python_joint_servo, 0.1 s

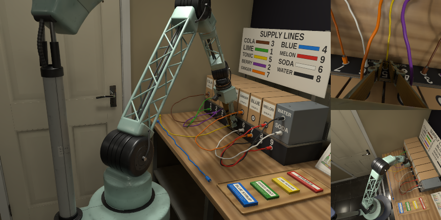R joints 54 35 103 -25 28 58, 481 -728 69, 0 -34 -94, 100 0 0, 25. Torso joints 24. Base. Camera -791 156 638, 89 -32 -32, -33 -94 2
arm.servo_j([0.937, 0.617, 1.790, -0.442, 0.493, 1.004])
arm.gripper.move(0.025)
torso.move(0.024)
base.move(0.000, 0.000, 0.000)

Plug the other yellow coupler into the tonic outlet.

arm.servo_j([0.932, 0.598, 1.796, -0.437, 0.504, 1.002])
